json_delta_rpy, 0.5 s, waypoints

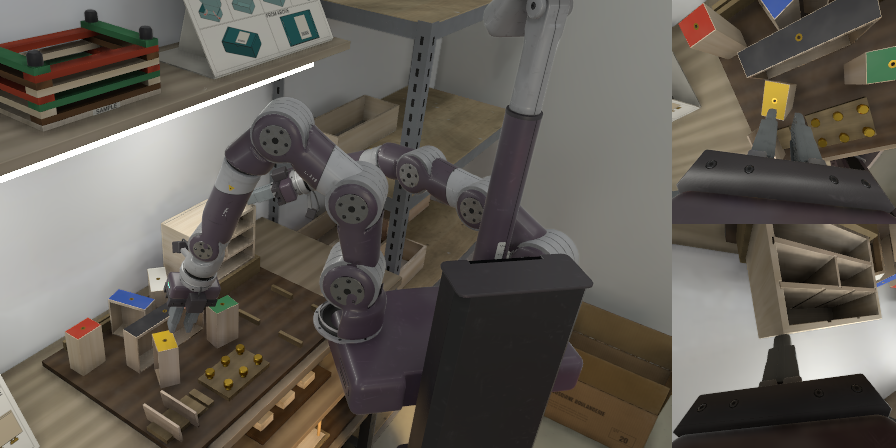R 584 311 235, 24 87 -44, -96 27 0, 0. L 203 495 164, 13 27 -95, 19 -95 -24, 22. Base. Camera -866 490 1042, 83 -23 -51, -22 -97 8

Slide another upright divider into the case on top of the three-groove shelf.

{"right": {"position": {"x": -0.8, "y": -0.5, "z": -8.0}, "rotation": {"roll": -0.9, "pitch": 0.5, "yaw": 0.0}}, "left": {"position": {"x": -48.5, "y": 21.7, "z": -20.2}, "rotation": {"roll": -12.8, "pitch": 7.0, "yaw": 17.0}}, "base": {"forward": -0.1, "left": 0.2, "turn_left": 0.0}}
